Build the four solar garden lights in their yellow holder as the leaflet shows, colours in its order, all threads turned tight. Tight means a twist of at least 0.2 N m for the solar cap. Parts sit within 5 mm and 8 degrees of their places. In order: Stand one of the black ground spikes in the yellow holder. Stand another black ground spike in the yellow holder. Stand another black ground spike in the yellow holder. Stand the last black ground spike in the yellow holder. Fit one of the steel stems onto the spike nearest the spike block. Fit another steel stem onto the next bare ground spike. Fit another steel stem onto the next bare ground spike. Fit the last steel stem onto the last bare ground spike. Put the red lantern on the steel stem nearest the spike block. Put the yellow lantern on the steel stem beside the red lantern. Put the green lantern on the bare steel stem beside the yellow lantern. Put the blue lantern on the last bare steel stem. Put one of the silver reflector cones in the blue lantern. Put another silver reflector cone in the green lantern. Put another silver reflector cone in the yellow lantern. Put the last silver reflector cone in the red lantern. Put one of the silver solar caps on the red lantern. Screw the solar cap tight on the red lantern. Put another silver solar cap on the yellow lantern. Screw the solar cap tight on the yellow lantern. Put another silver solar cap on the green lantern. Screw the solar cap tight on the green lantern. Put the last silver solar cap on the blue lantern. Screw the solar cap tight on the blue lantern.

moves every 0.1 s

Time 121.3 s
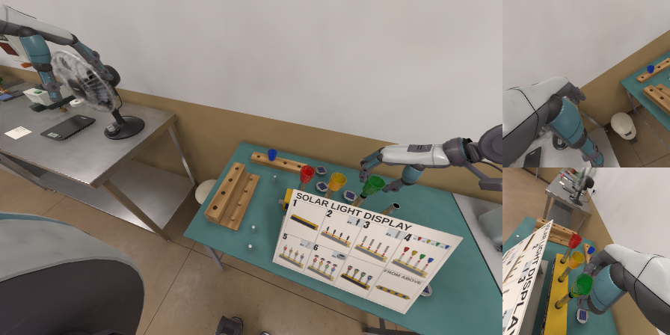C549 R600603331498600502429497570038t521529653i534590655m509585653e668542212 L386548372501600499465500406119t521514652i530370654m506370654e343577282

R500502501498500500500
R501504501496500501500
R500504501
R500504501499500500500
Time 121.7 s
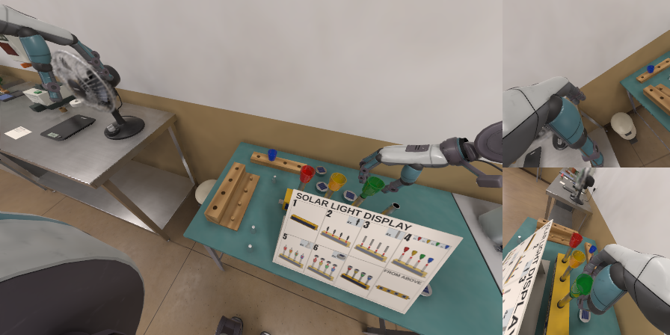C549 R600604331497600499429499570038t521529653i534590655m509585653e668542213 L386548372501600499465500406119t521514652i530370654m506370654e343577282

R500506500
R500507499
R500505499
hold
